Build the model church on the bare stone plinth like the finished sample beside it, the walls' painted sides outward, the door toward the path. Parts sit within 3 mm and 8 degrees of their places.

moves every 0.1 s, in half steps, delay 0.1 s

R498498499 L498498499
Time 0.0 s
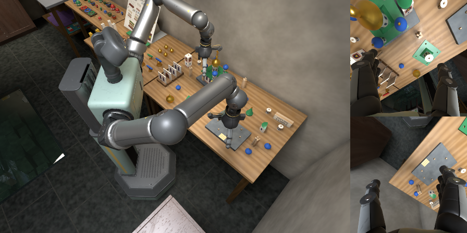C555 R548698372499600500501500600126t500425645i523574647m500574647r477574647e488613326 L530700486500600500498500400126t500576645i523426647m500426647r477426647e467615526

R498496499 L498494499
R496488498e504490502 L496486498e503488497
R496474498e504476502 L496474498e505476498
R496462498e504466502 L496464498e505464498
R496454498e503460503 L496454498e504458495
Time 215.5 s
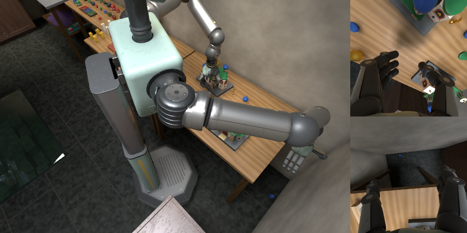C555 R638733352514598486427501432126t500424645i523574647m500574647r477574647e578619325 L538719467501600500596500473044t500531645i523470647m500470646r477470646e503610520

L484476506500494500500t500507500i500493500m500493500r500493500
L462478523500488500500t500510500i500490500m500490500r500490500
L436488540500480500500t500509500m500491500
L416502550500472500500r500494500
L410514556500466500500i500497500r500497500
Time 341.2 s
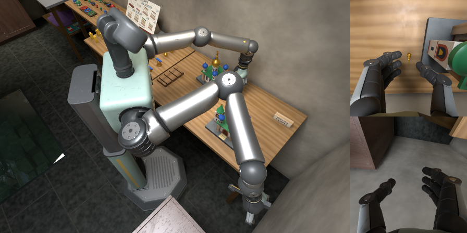C555 R568712288528594482553501585059t500461645i523538646m500538647r477538647e535620369 L585741483491599489440503580032t500526645i523476647m500476647r477476647e520647480

hold
L496498498
hold
hold
hold
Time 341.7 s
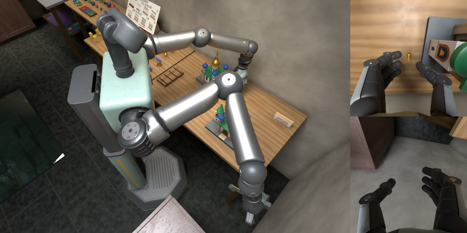C555 R568712288528594482553501585059t500461645i523538646m500538647r477538647e535620369 L585742483491599489440503580032t500526645i523476647m500476647r477476647e520647480

L494498500
hold
L493498497
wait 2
L492512499500496500500t500498500i500501500m500502500r500501500
L490526498500492500500t500495500i500505500m500505500r500505500
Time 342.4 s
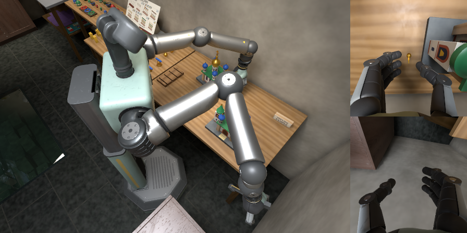C555 R568712288528594482553501585059t500461645i523538646m500538647r477538647e535620369 L585742483491599489440503580032t500526645i523476647m500476647r477476647e520647480

L492532499t500494500m500506500
L494528500i500505500m500506500r500505500
L494520498t500498500i500502500m500501500r500502500
L494512498t500493498i500504499m500504499r500504499
Lt500498500i500501500m500501500r500501500
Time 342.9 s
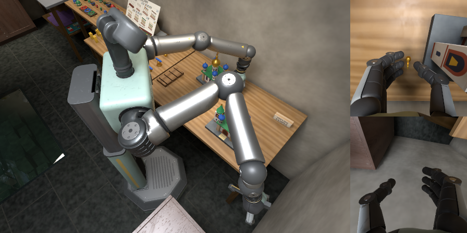C555 R568712288528594482553501585059t500461645i523538646m500538647r477538647e535620369 L585749483491599489437503578020t500520645i523481647m500483647r477481647e520652479

Lt500497499i500501500m500502499r500501500
Lt500492497i500504499m500505498r500504499
Lt500499500i500500501m500501500r500500501
Lt500493501i500501500m500509500r500501500
hold
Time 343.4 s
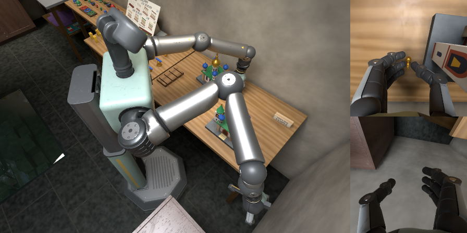C555 R568712288528594482553501585059t500461645i523538646m500538647r477538647e535620369 L585750483492599489438503578011t500514643i523484646m500486646r477484646e520653478

hold
Lm500504499
Lt500498500m500504499
Lt500497500m500506498
Lt500496499m500507497
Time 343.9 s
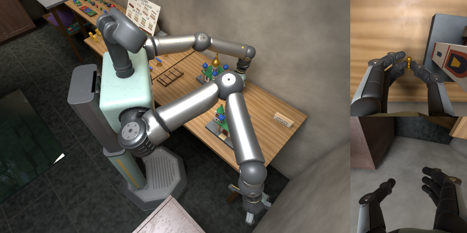C555 R568712288528594482553501585059t500461645i523538646m500538647r477538647e535620369 L585750483492599489438503578001t500511646i523484646m500492646r477484646e520653478

Lt500495498m500508495
Lm500509495
Lt500494497m500509495
hold
hold
L494482500
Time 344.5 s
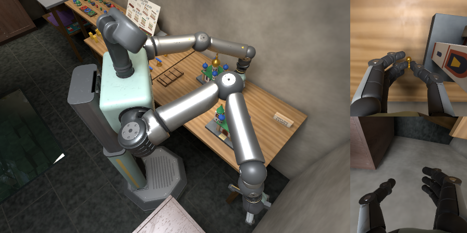C555 R568712288528594482553501585059t500461645i523538646m500538647r477538647e535620369 L585750483492599489438503578000t500510645i523484646m500493645r477484646e520653478

L494464500500504500500
L493434495500512500500
L490410487500522500500
L488394476500532500500e497418507
L485394463500538500500e497416497
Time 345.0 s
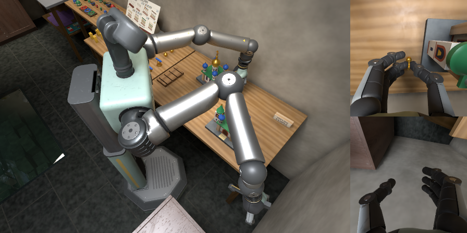C555 R568712288528594482553501585059t500461645i523538646m500538647r477538647e535620369 L585740482491599490443503582000t500510645i523484646m500493645r477484646e519643482

L484398450500542500500e499418482
L482406438499544502500e500424468
L479414426499548502500e499428461
L478422417500550500500e500432452
L477432410500552500500e499436445
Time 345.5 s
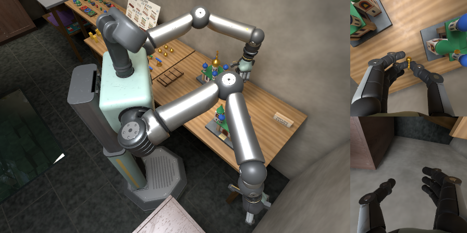C555 R568712288528594482553501585059t500461645i523538646m500538647r477538647e535620369 L581711468488599494482504598000t500510645i523484646m500493645r477484646e517620480

L476440408500552500500e502446438
L473448404501552503500
L475452399499550502500
L476452397500548500500
L472456400500546500500
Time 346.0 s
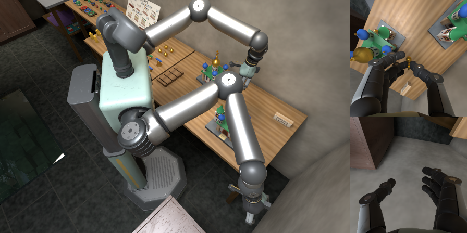C555 R568712288528594482553501585059t500461645i523538646m500538647r477538647e535620369 L576695442486599501530503595000t500510645i523484646m500493645r477484646e516605466

L472456400500544500500
L474460400500540500500
L476474408499534502500
L478490417497526501500
L486508446498518499500
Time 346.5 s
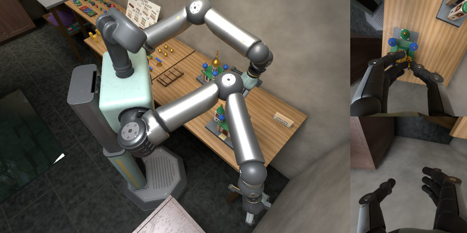C555 R567712288528594482553501585059t500461645i523538646m500538647r477538647e535620369 L570685414487599507565503576000t500510645i523484646m500493645r477484646e514598447

L492520477500510500500
L494520498500504500500
L495512502
L495506502498500499500
Le500500496
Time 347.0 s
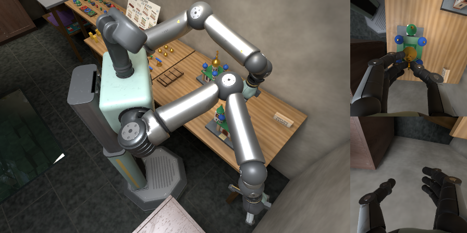C555 R568712288528594482553501585059t500461645i523538646m500538647r477538647e535620369 L568688407488599508572503570000t500510645i523484646m500493645r477484646e515599443

hold
hold
hold
hold
hold
